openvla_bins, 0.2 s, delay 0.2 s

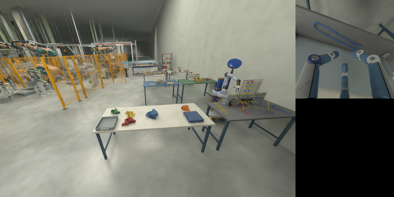R 2088 -146 2267, 6 99 8, 98 -4 -18, 35, tips 0 -26 146, 22 13 147, -22 13 147. Base. Camera 1149, -4 -90 -43

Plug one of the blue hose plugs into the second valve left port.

147 159 125 139 59 114 63 128 128 128 128 128 128 128 128 128 128 128 128
